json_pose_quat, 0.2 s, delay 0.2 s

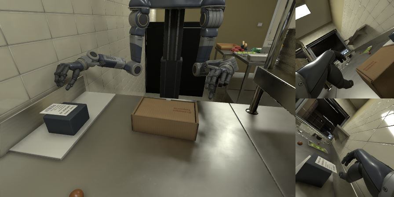R 556 -448 148, 71 -11 -70, 69 -11 72, 26, tips 15 26 125, 23 67 126, 6 67 126, -10 40 66, -21 39 60. L 527 167 151, 67 -32 -67, -60 29 -75, 72, tips 16 -3 124, 24 -90 125, 7 -90 125, -9 -41 66, -21 -39 59. Base. Camera 1100 17 404, -87 -15 -46, -17 99 0
{"right": {"position": [0.556, -0.448, 0.148], "rotation": [0.294, 0.699, 0.600, 0.253], "gripper": 0.026, "thumb": [0.015, 0.026, 0.125], "index": [0.023, 0.067, 0.126], "middle": [0.006, 0.067, 0.126], "ring": [-0.010, 0.040, 0.066], "little": [-0.021, 0.039, 0.060]}, "left": {"position": [0.527, 0.167, 0.151], "rotation": [0.217, -0.484, 0.774, -0.346], "gripper": 0.072, "thumb": [0.016, -0.003, 0.124], "index": [0.024, -0.090, 0.125], "middle": [0.007, -0.090, 0.125], "ring": [-0.009, -0.041, 0.066], "little": [-0.021, -0.039, 0.059]}, "base": [0.000, 0.000, 0.000]}

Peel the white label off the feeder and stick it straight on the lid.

{"right": {"position": [0.557, -0.453, 0.148], "rotation": [0.296, 0.698, 0.601, 0.253], "middle": [0.006, 0.068, 0.126], "ring": [-0.010, 0.040, 0.067]}, "left": {"position": [0.527, 0.167, 0.150], "index": [0.024, -0.091, 0.125], "middle": [0.007, -0.091, 0.125], "ring": [-0.010, -0.041, 0.067]}}
